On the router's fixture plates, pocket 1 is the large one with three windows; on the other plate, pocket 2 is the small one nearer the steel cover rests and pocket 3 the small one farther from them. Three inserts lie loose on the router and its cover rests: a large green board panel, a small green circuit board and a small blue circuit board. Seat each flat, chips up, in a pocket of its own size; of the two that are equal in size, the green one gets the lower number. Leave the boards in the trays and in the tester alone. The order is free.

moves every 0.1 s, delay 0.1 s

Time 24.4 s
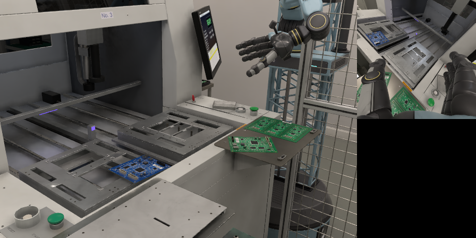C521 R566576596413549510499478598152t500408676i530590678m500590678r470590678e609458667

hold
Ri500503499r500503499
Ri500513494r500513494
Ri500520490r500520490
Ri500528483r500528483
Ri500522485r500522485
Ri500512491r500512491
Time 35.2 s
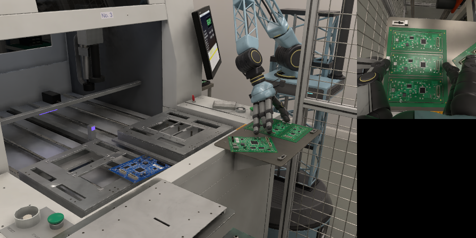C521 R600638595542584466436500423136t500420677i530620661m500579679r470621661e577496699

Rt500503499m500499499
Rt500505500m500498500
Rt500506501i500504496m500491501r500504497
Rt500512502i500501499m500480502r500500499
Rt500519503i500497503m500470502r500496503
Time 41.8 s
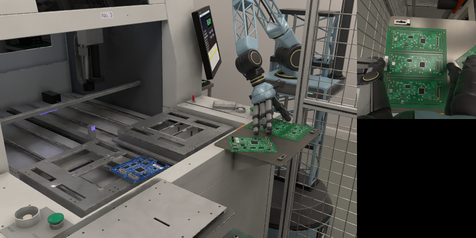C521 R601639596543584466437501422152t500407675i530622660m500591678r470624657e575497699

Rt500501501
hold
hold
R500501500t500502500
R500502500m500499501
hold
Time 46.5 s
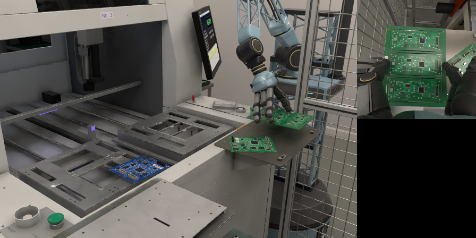C521 R601627596543584466437501422136t500419677i530627654m500579679r470625657e584491704

R500484500
R500475500
R500470500
R500467500
R500469501
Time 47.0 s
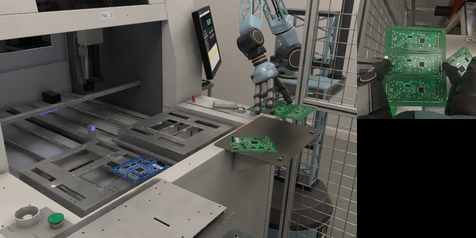C521 R601617596543584466437500422136t500419677i530627654m500579679r470625657e590486707

R500480500
hold
hold
hold
hold
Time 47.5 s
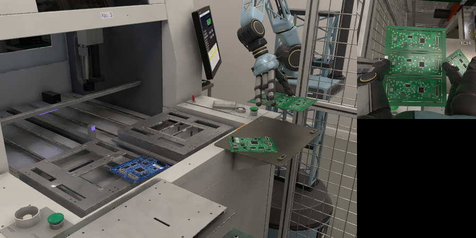C521 R601610596543584466437501422136t500419677i530628654m500578679r470625657e596483709

R499500500
R497500500
R495500500
R492500499500501500500
R488501498e500501496
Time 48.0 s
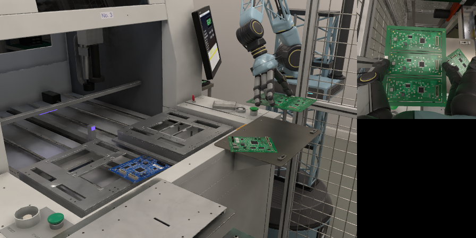C521 R600610596543584466437501422136t500419677i530628654m500578679r470625657e595483709

R485502498500501500500e500501494
R483502498500501500500e499501494
R480503498500502500500e497502494
R477504498500502501500e497503493
R474505498500502501500e496503492
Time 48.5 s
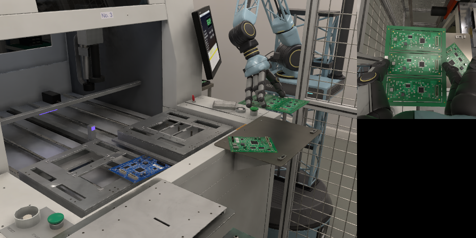C521 R591612595542584465435501424136t500419677i530628654m500578679r470625657e594484707

R472506499500502501500e495504490
R470507499500502500500e494505489
R468508500500502500500e494506488
R465509501500503501500e494506488
R463510502500503501500e493507487
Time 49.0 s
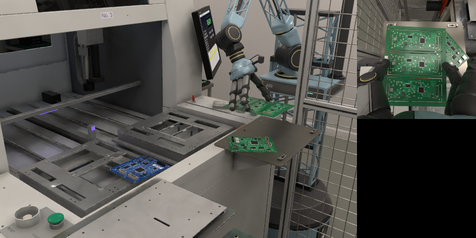C521 R576615594541584464433501426136t500419677i530628654m500578679r470625657e591487702

R462511502e492508486
R461512504500502501500e491509484
R460512505500503501500e491509484
R459513506e491511483
R459514507501502500500e491512482
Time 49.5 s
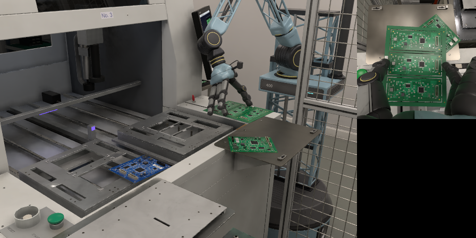C521 R556621596539584462430500429136t500419677i530628654m500578679r470625657e586491694

R459514509e491512481
R460512510500502501500e491512481
R460512510e492513481
R461511510e492514481
R462510511e492515480
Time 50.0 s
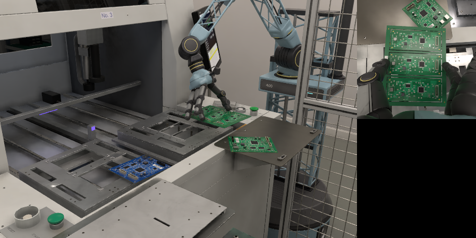C521 R535628601538584461428500431136t500419677i530628654m500578679r470625657e581498685

R464508511501500501500e492515480
R466506511e492515480
R468505510500499501500e493516480
R469503510500498501500e493517480
R471502509500498500500e493517481
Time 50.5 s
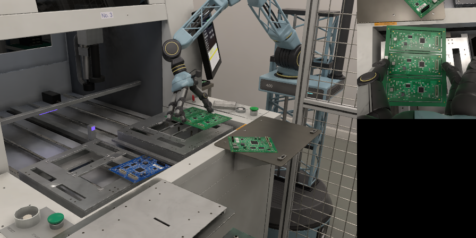C521 R517631606538585462429500430136t500419677i530628654m500578679r470625657e577506675

R473499508500498500500e494516481
R476499508500498500500e495516482
R479498506500498501500e496515484
R481497505500497501500e496515486
R483496504e495514487
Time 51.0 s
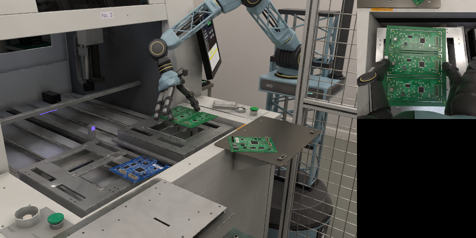C521 R504631610539585464432500427136t500419677i530628654m500578679r470625657e574514666

R485495504500498500500e496513488
R488495502500497500500e496512489
R490495502e496510491
R492497501500498500500e497508493
R494497501e498507495
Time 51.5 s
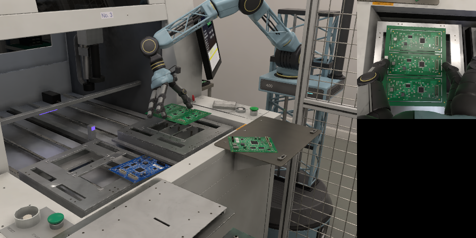C521 R497629612540585465435500424136t500419677i530628654m500578679r470625657e572520660

R496498500500499500500
R498498501
R499499501
hold
hold
R500508500
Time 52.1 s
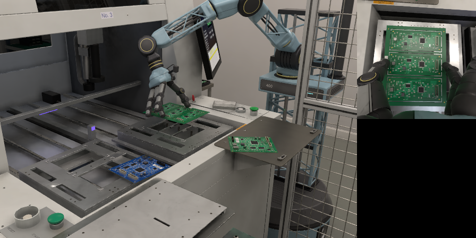C521 R496628612541585466436500423136t500419677i530628654m500578679r470625657e571522659

R500517500
R500526500501500500500
R500526500
R501523500
R500517500e497509494
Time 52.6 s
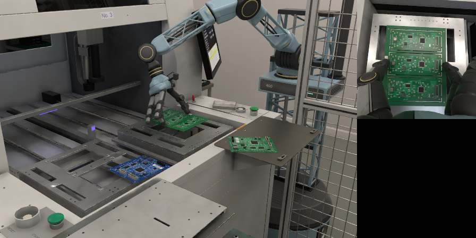C521 R496637612541585467436500423136t500419677i530628654m500578679r470625657e569526657

R500509500
hold
hold
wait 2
R500502498
R500504497501500501500
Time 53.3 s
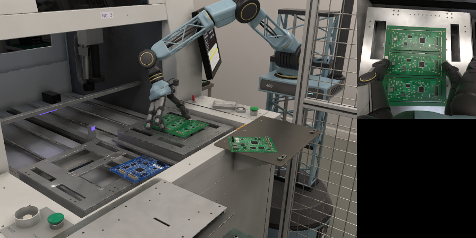C521 R496642612540585467436500423136t500419677i530628654m500578679r470625657e568529656

R500505496
R500503497500500501500
R499501499500500501500
hold
hold
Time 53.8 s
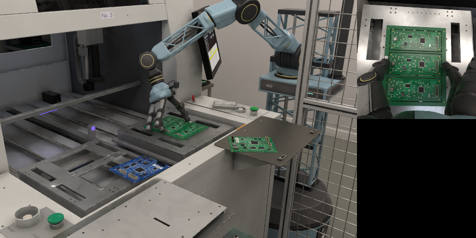C521 R496644610539586467436500423136t500419677i530628654m500578679r470625657e568529655

hold
R500500501
hold
hold
hold
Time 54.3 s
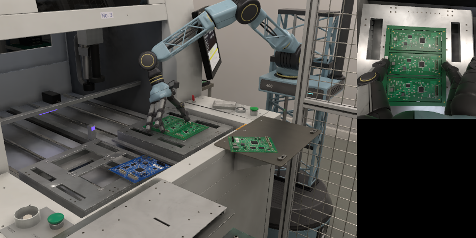C521 R496644611539586468436500423136t500419677i530628654m500578679r470625657e569529655

R501501500
R501503500
R501503500
R500503500
hold
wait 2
